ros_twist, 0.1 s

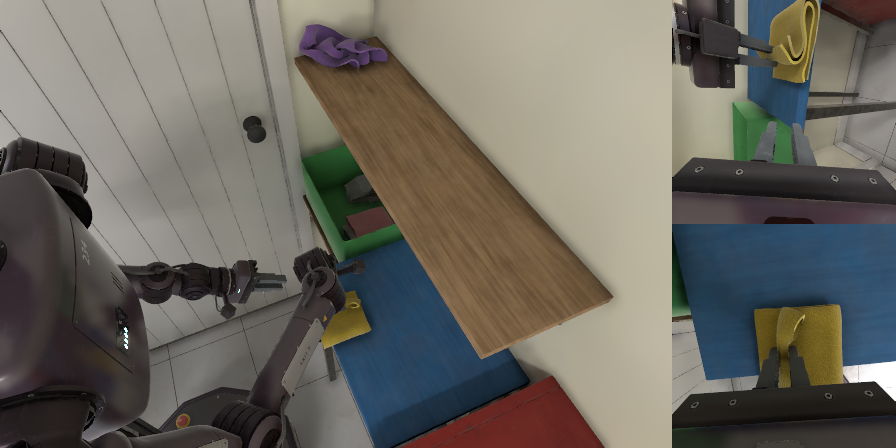R 478 99 846, 20 0 -98, -3 -100 -1, 12. L 366 199 871, 87 -9 -49, -50 0 -87, 19. Base. Camera 335 -364 1800, 20 58 -79, 93 -38 -5

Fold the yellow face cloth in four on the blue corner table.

right_twist: {linear: {x: 0.005, y: 0.018, z: -0.036}, angular: {x: -0.04, y: 0.04, z: -0.03}}
right_gripper: {position: 0.006}
left_twist: {linear: {x: 0.000, y: 0.000, z: 0.000}, angular: {x: 0.00, y: 0.00, z: 0.00}}
left_gripper: {position: 0.019}
cmd_vel: {linear: {x: 0.000, y: 0.000}, angular: {z: 0.00}}
